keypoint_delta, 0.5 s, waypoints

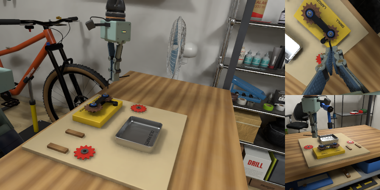R -77 237 679, 3 100 -6, -65 6 76, 2. Base. Camera 372, 4 41 91, 100 -10 0

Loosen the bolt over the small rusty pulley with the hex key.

R493515493496500506502499499 B500500500
